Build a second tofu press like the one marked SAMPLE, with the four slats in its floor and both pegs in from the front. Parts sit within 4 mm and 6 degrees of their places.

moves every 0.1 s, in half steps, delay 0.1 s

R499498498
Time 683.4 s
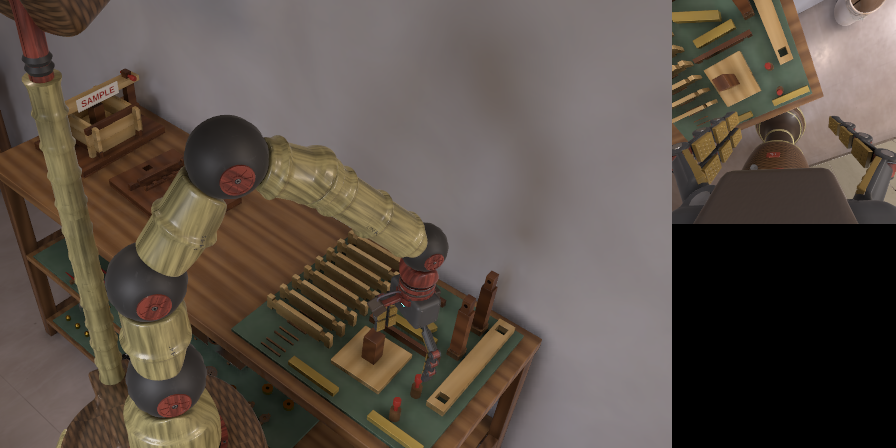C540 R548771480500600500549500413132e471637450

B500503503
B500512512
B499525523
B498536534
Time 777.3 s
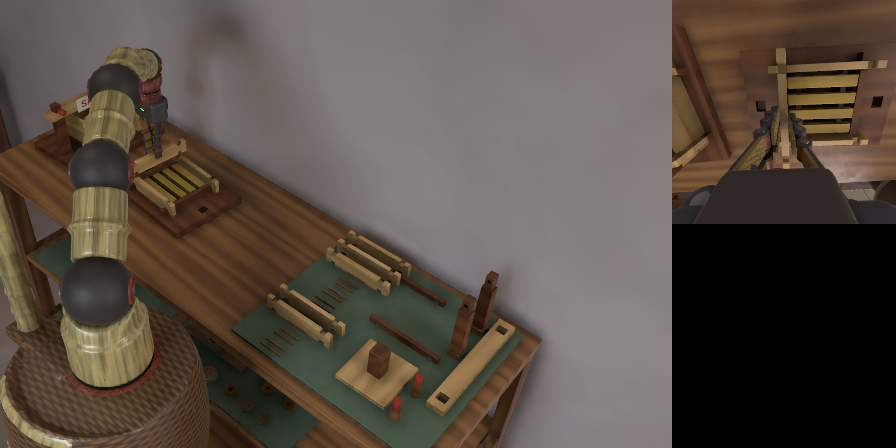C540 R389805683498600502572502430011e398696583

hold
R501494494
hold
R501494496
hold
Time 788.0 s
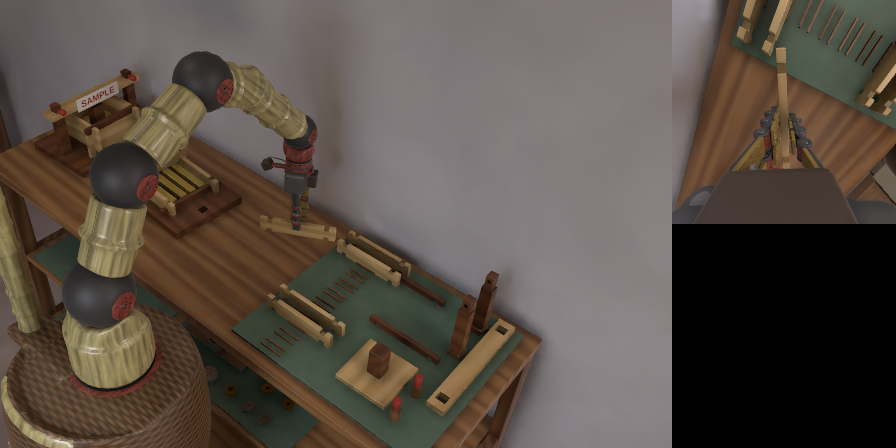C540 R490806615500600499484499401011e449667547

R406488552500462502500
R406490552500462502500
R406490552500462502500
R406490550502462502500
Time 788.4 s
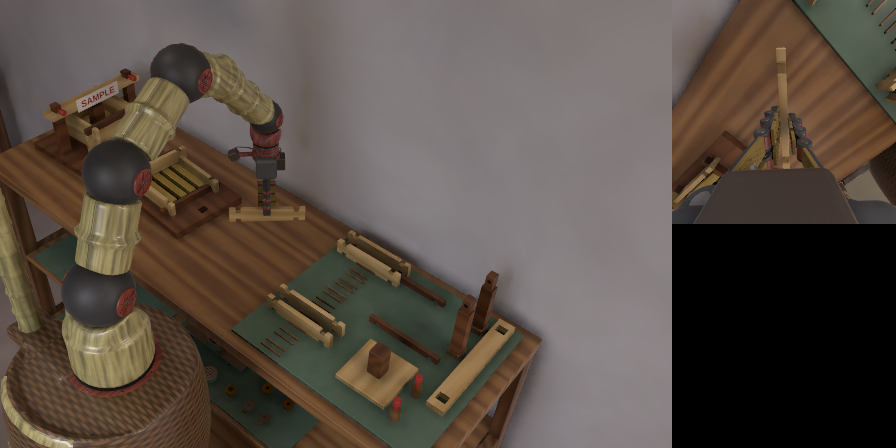C540 R469805626500600498512498401011e438667553

R406488550502462502500
R406488550500462500500
R406488552500464500500
R406490552500464502500
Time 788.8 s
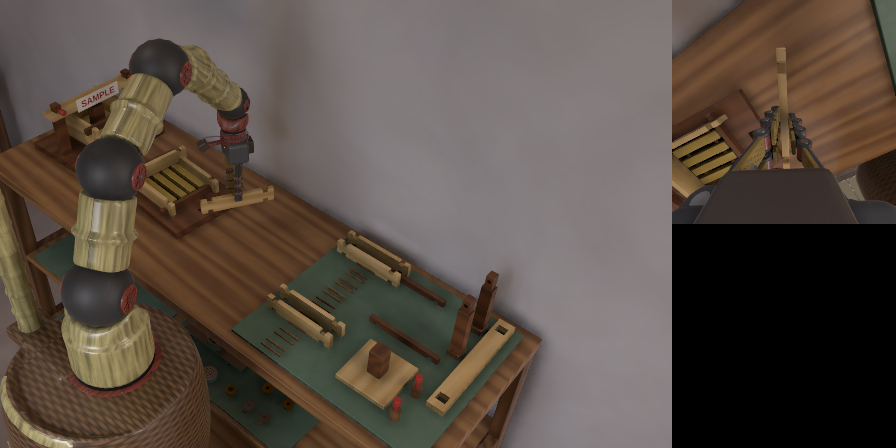C540 R449803638501600498540498408011e428668558

R406492552500462502500
R408492552502462502500
R409496548502464502500
R417500545502470502500
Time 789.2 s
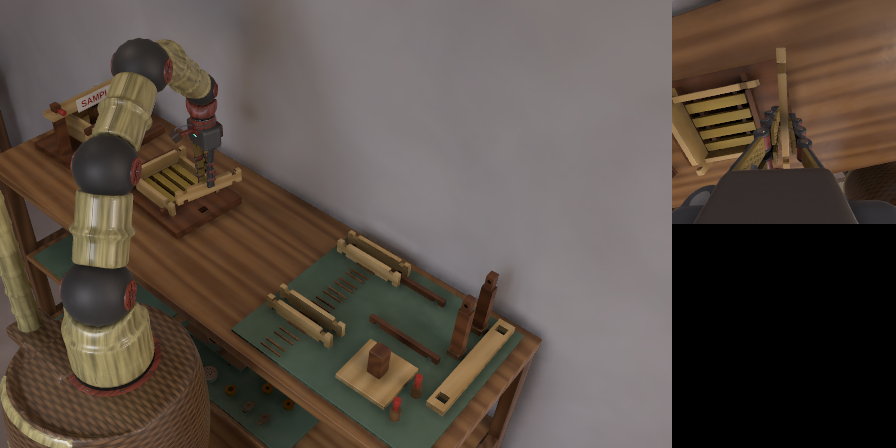C540 R428802650501600498564498423011e418671564

R436510532500482500500
R458516521
R481512508
R496500501502500502500
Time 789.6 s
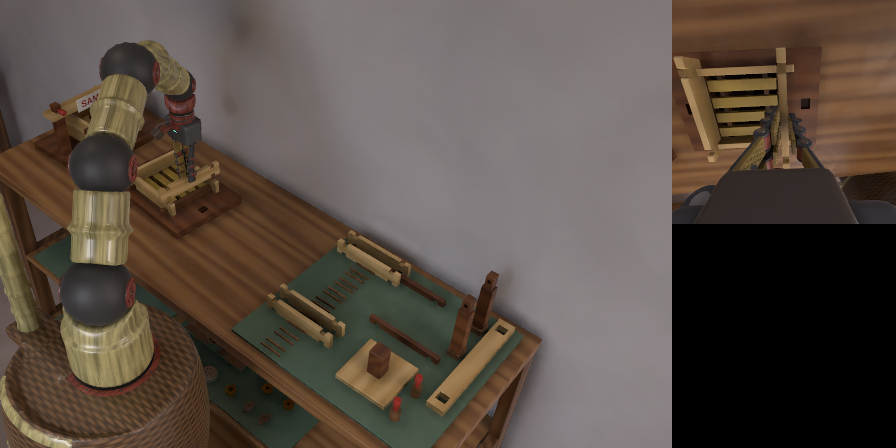C540 R416805657502600498572497431011e411677570

hold
hold
hold
hold
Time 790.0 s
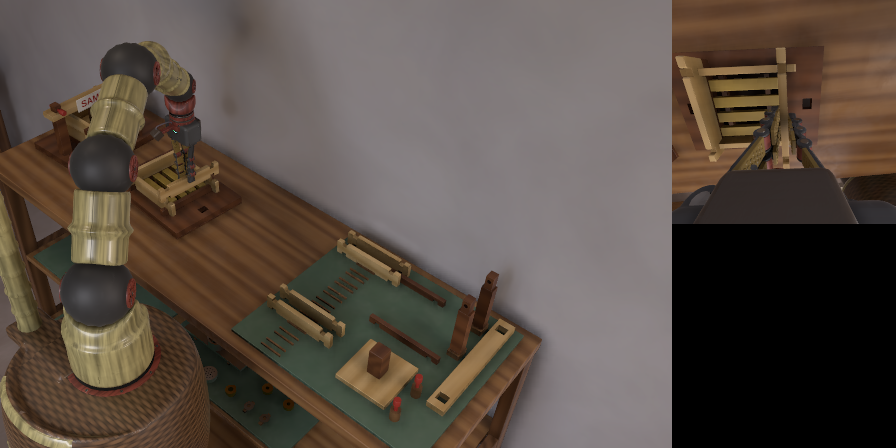C540 R416805657501600499572499431011e411677570

hold
R502496498
hold
R501496496
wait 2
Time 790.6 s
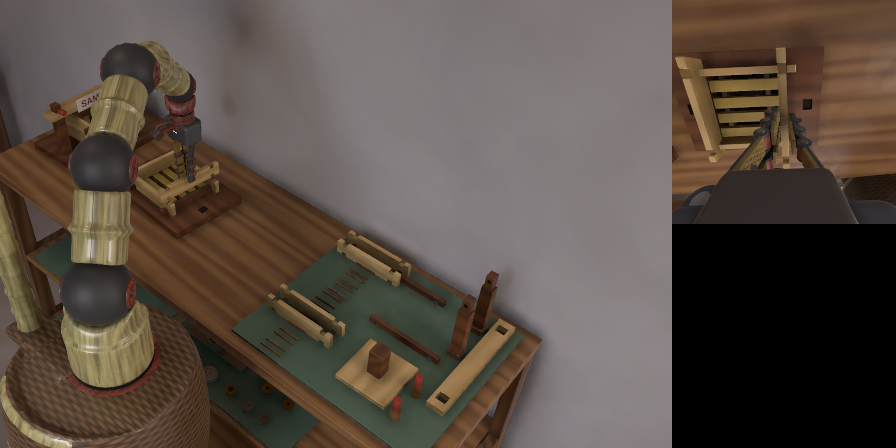C540 R416806657501600499572498431011e411677570

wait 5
R500500498
R500504498
R499508496
R499510496
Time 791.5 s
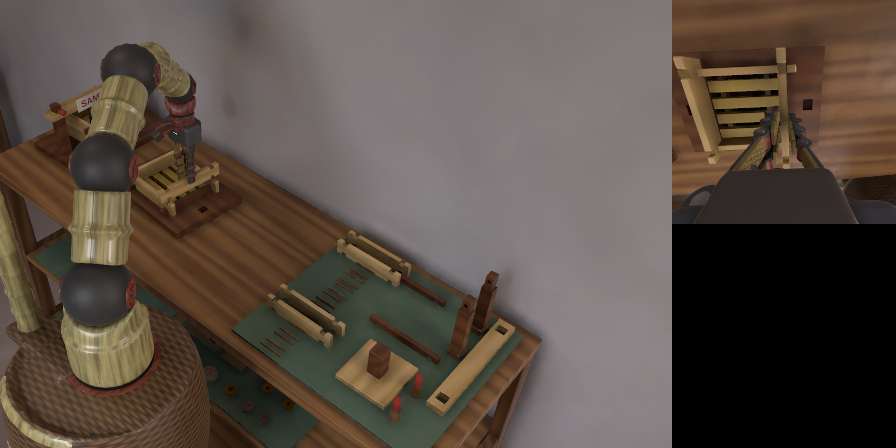C540 R416807657501600499572498431011e411678570

R499512496
R499512496
R501512496
R502510498
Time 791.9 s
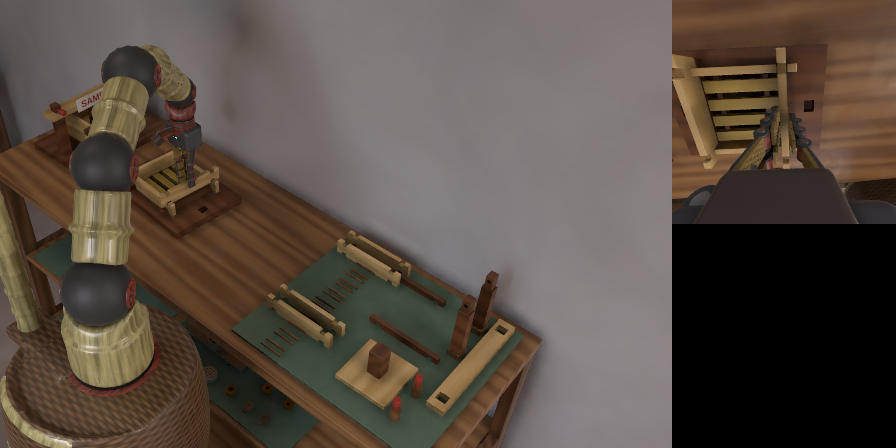C540 R416810657501600499572498431011e411679571

R500506498
R500504498
hold
hold
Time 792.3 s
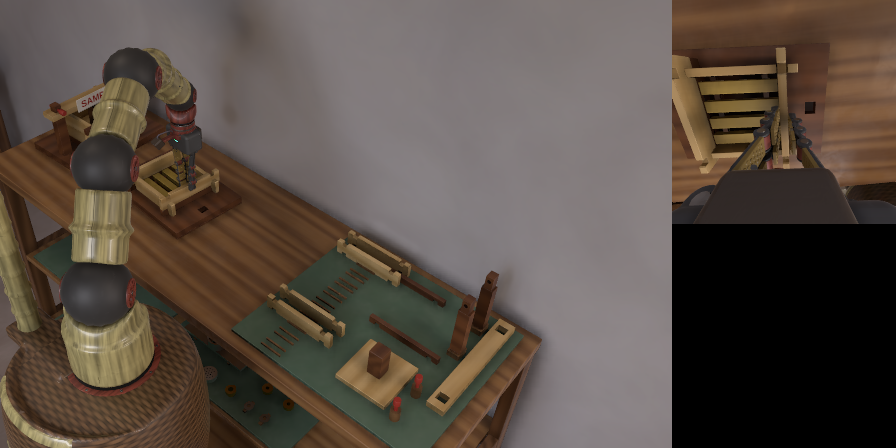C540 R416812657501600499572498431011e411681572

hold
hold
R501496496
hold
hold
R499496496
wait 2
R499496496500500500512
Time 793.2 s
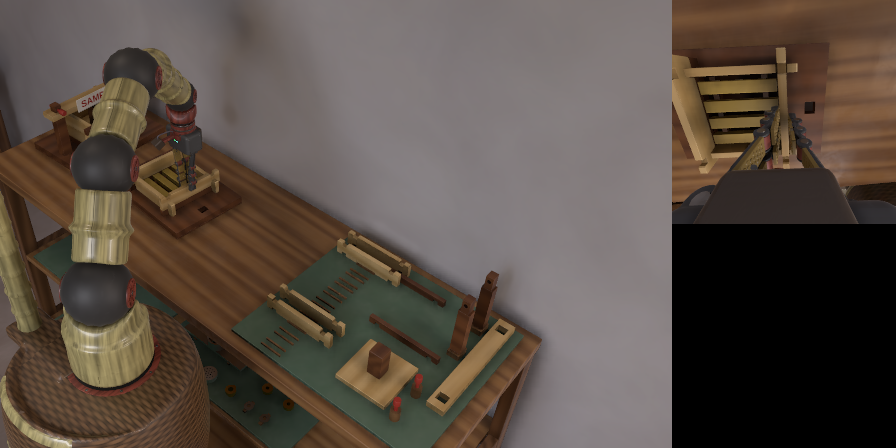C540 R416812657501600499572498431011e411681572

hold
hold
hold
hold
hold
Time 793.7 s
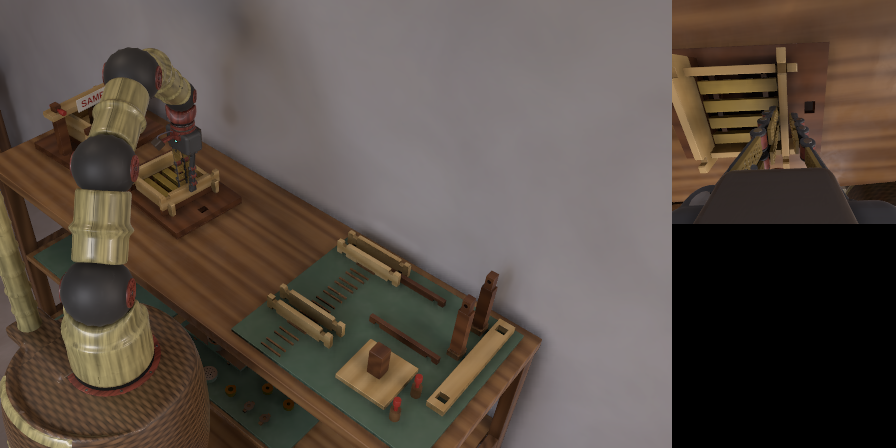C540 R416812656501600499572498431022e411681572

hold
hold
R503480496
R509452493
R532440484502506500500
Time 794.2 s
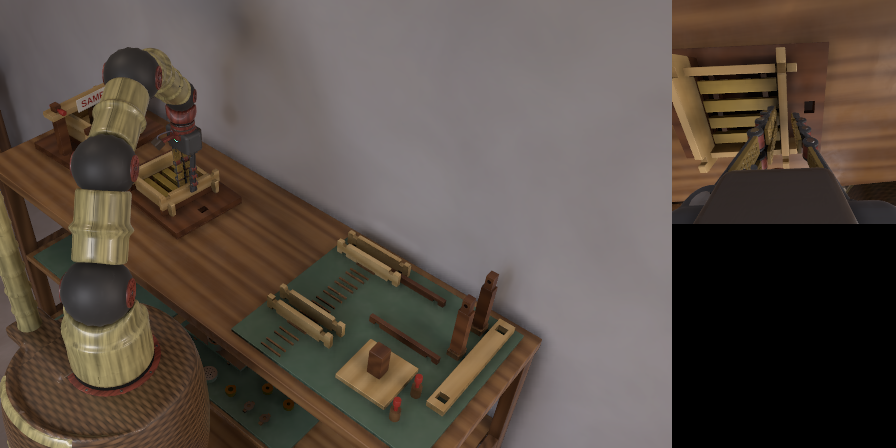C540 R416812656501600498572498431024e411680572

R566454467500518500500
R591476454500528500504
R601488453500534500500
R601496451500536500500
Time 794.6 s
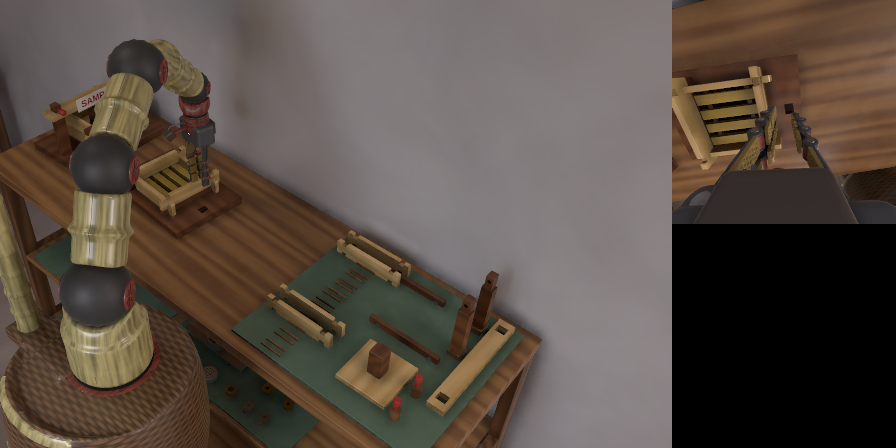C540 R428802651501600499563499423024e417672565

R599500451500538500500
R597500451500538500500
R597498451500536500500
R599498451500536498500
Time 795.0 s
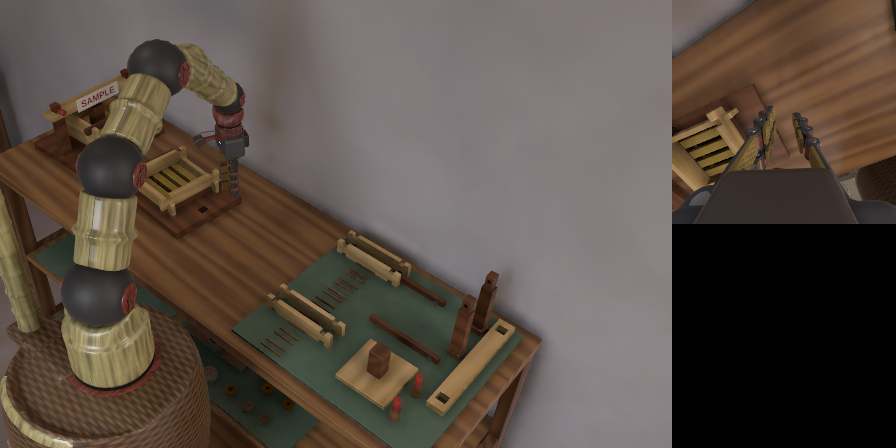C540 R450803641500600500539500408028e428669560

R600500449498538498500
R598502449498538498500
R599500451500536498500
R599500451500536498500
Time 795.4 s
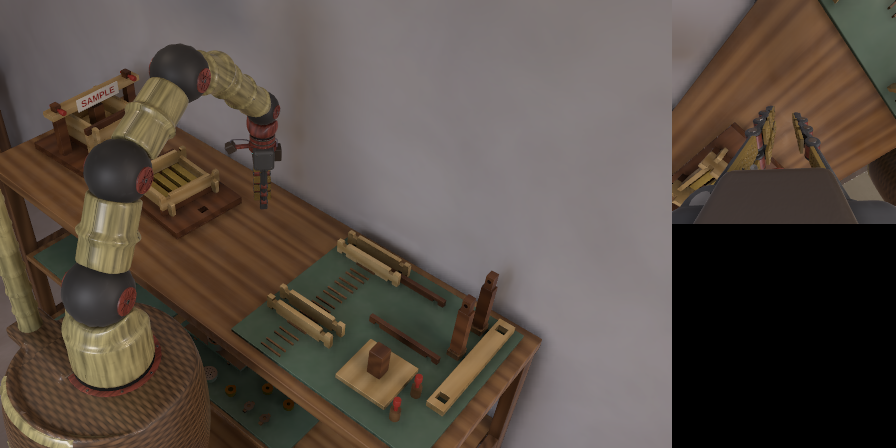C540 R471803631500600499512499401028e438669555

R599500451500536500500
R599500451500538500500
R601498451500538498500
R599500451500536498500
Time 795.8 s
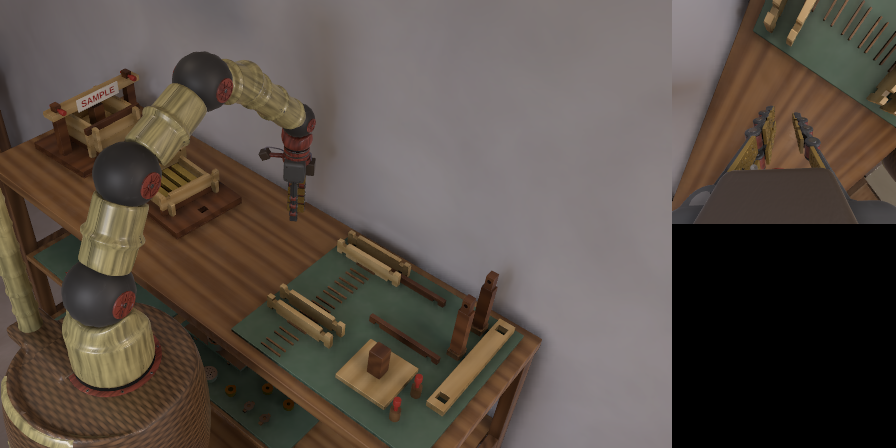C540 R493804621499600499485499401028e449670551

R599500451500536498500
R599500451500536498500
R601498451502538498500
R597504451500538498500
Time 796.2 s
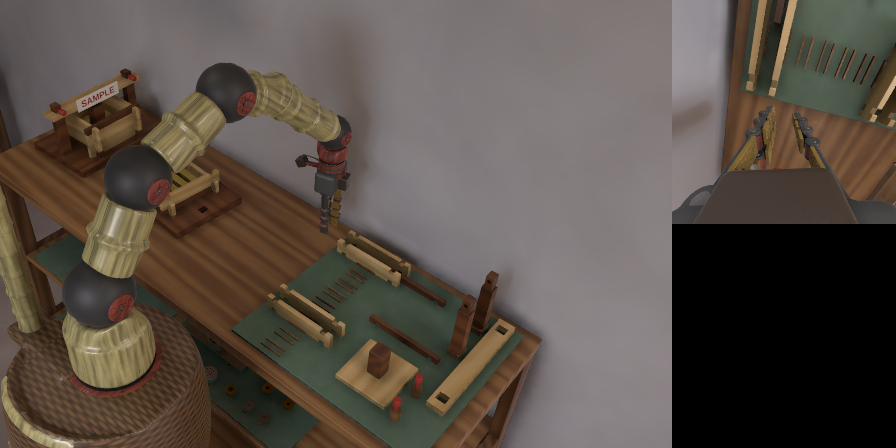C540 R514805611499600500459499409028e460673546

R595508452500536498500
R582514459500526498500
R563520470500512498500
R536518481
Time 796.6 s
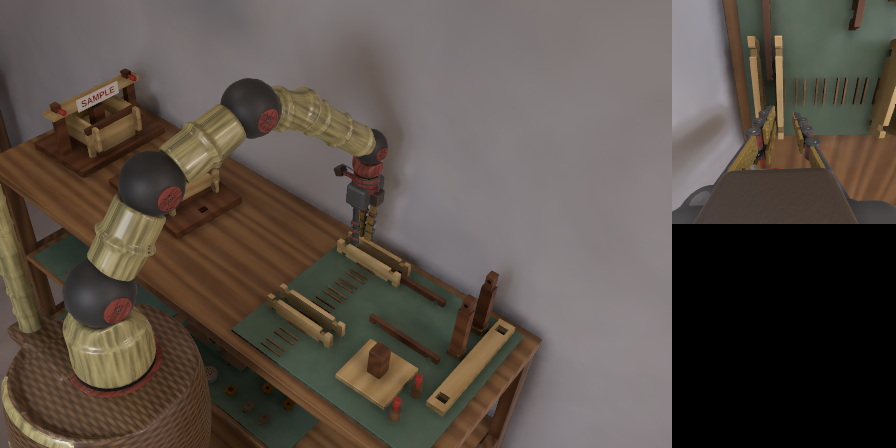C540 R534807601499600500437499422028e471678542

R513508490500500498500
hold
hold
hold
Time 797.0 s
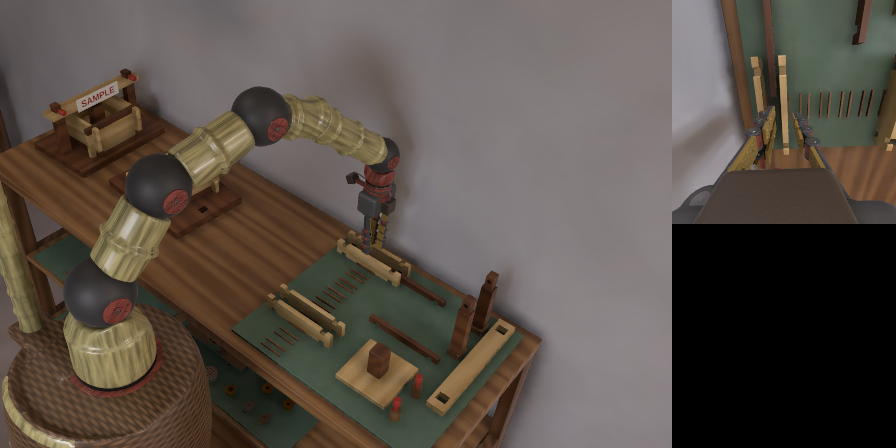C540 R540810599500600500436500423028e474681541

R498498500
hold
R496498502
hold
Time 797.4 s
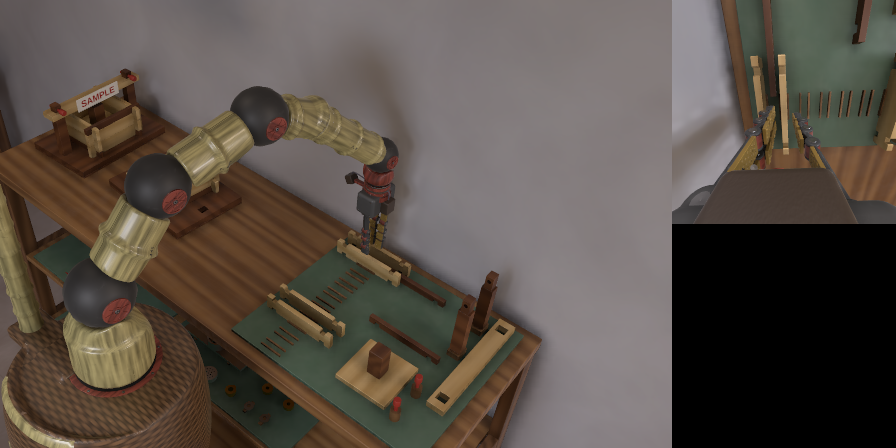C540 R539810599500600500436500423028e474681542

hold
hold
R498524498
R498548498
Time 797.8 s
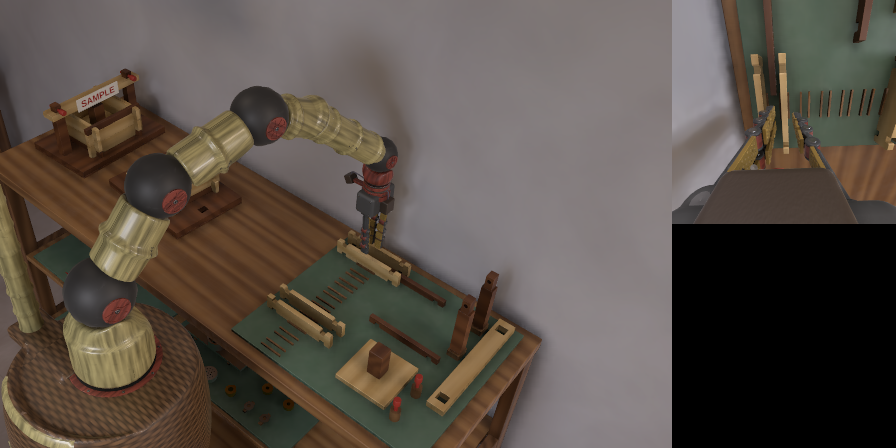C540 R539810599500600500436500423028e474681542

R498554498
R500534500502500500500
R498516498
hold
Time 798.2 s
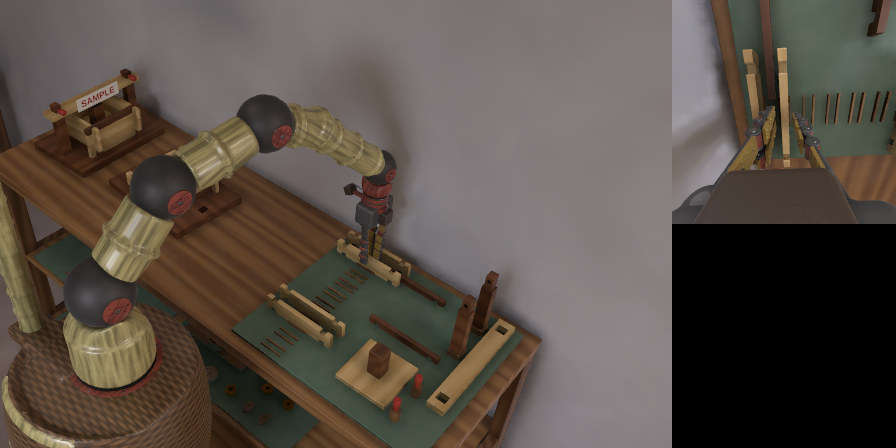C540 R539820600500600500436499423028e476687544

hold
R500496498500500500479
R500498498
hold
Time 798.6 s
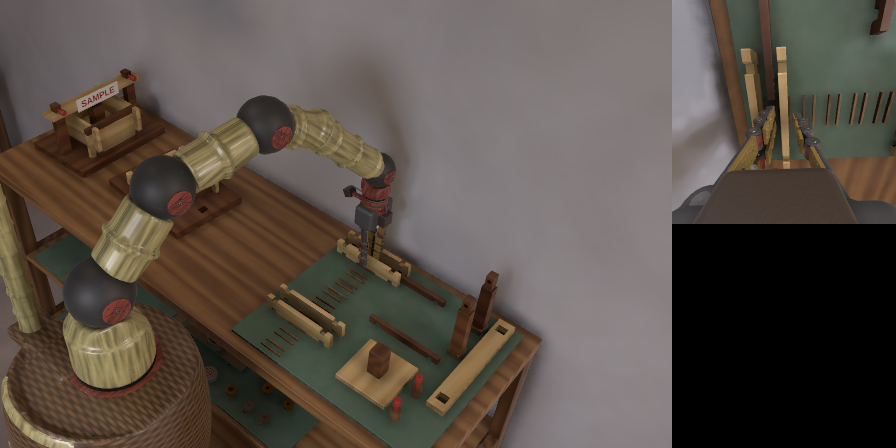C540 R539821600500600500436500423028e476687544

hold
hold
hold
hold
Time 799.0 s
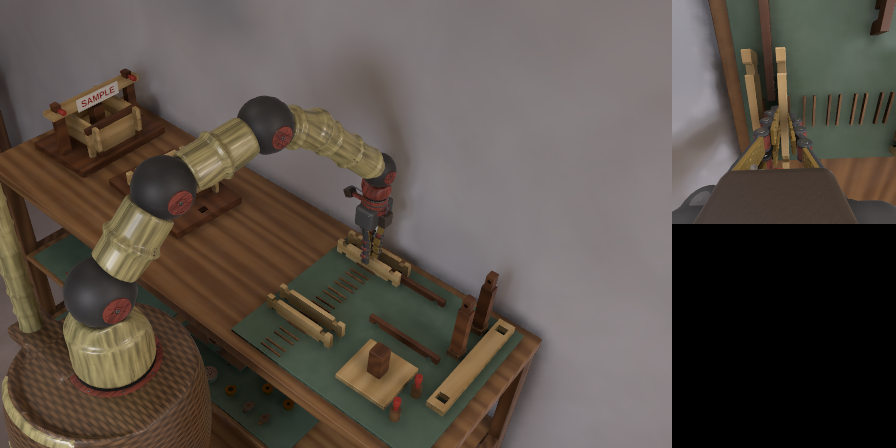C540 R539821599500600500436500423012e476687544

hold
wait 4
R499494496
hold
hold
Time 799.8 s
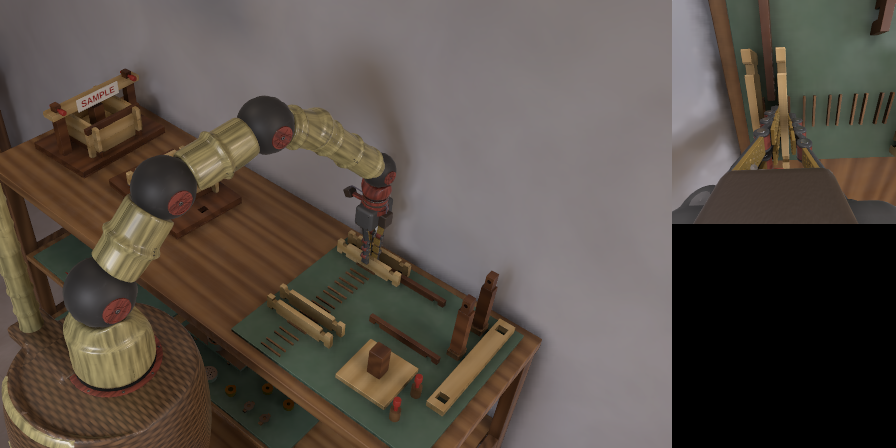C540 R539821599500600500436500423011e476687544

hold
R494468501
R487440508
R461430525
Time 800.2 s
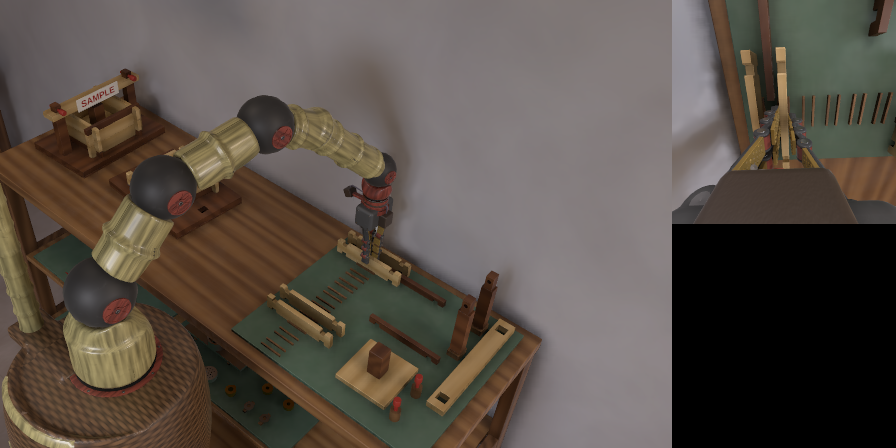C540 R539819599500600500436500423011e476685543

R433446541
R416462555500502500500
R411474560500502500500
R411480560
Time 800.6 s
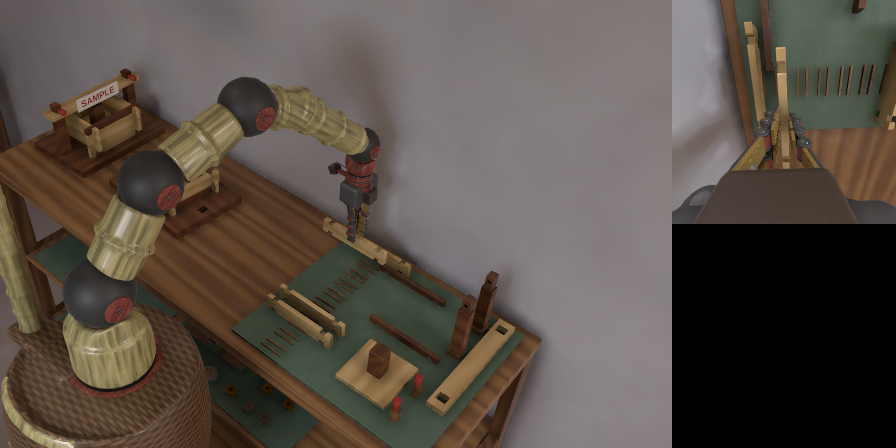C540 R527807608500600500435501424011e467677545

R413482558
R413480558502502502500
R411482558
R410482556500502500500
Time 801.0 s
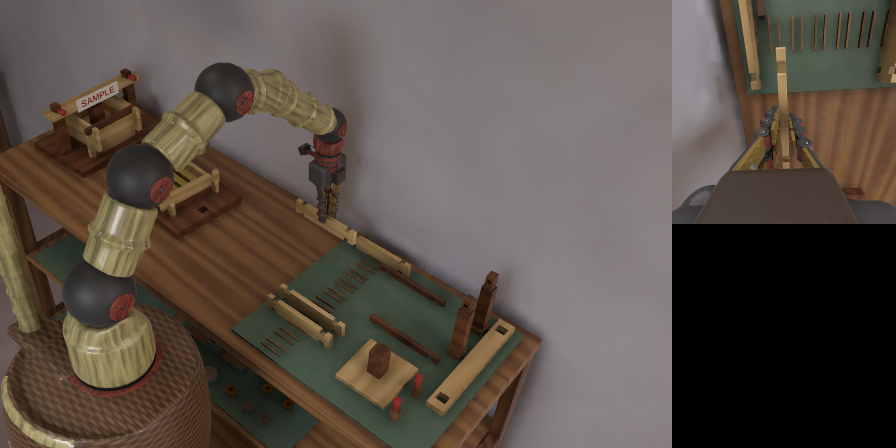C540 R508804621501600500435501424011e456674551

R413482558500502500500
R413482558
R413482558
R413482558502502502500
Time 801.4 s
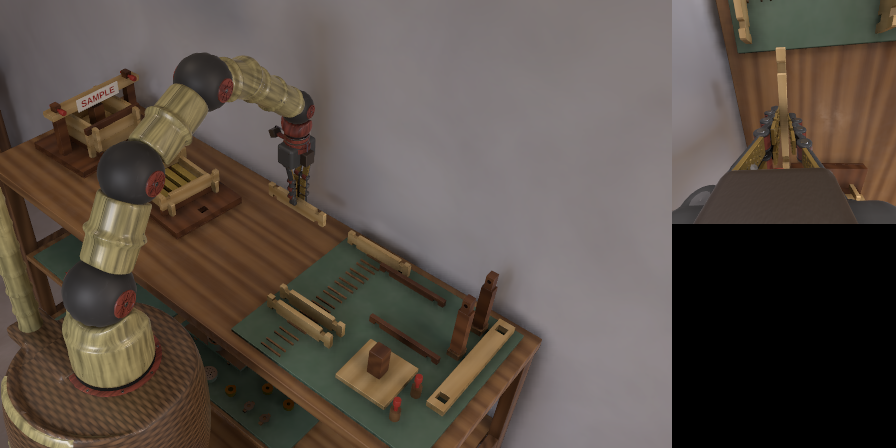C540 R488801634501600500434501425011e446673556

R413482558
R413484558
R413482558500502500500
R413482558
